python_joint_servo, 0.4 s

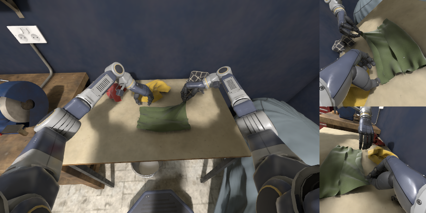R joints 26 65 -48 28 98 -87 -65, 606 -174 864, -25 39 -89, 48 85 23, 0, tips 13 42 124, 24 45 124, 3 50 127, -12 47 121, -28 49 109. L joints 16 69 -65 44 93 -77 -71, 599 59 854, 0 0 -100, -1 100 0, 38, tips 15 -20 124, 21 -73 125, 4 -73 125, -13 -74 121, -27 -76 109. Torso joints 545. Base. Head -3 50. Camera 112 -4 1401, 64 -3 -77, -5 -100 0
right.servo_j([0.455, 1.136, -0.830, 0.496, 1.706, -1.516, -1.127])
right.gripper.move(0.000)
right.move_thumb(0.013, 0.042, 0.124)
right.move_index(0.024, 0.045, 0.124)
right.move_middle(0.003, 0.050, 0.127)
right.move_ring(-0.012, 0.047, 0.121)
right.move_little(-0.028, 0.049, 0.109)
left.servo_j([0.287, 1.201, -1.143, 0.774, 1.616, -1.337, -1.232])
left.gripper.move(0.038)
left.move_thumb(0.015, -0.020, 0.124)
left.move_index(0.021, -0.073, 0.125)
left.move_middle(0.004, -0.073, 0.125)
left.move_ring(-0.013, -0.074, 0.121)
left.move_little(-0.027, -0.076, 0.109)
torso.move(0.545)
base.move(0.000, 0.000, 0.000)
head.move(-0.054, 0.872)

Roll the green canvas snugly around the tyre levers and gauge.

right.servo_j([0.479, 1.106, -0.831, 0.569, 1.691, -1.491, -1.164])
right.move_thumb(0.018, 0.064, 0.115)
right.move_index(0.020, 0.036, 0.119)
right.move_middle(0.004, 0.041, 0.122)
left.servo_j([0.284, 1.196, -1.142, 0.767, 1.613, -1.332, -1.239])
left.move_index(0.021, -0.074, 0.125)
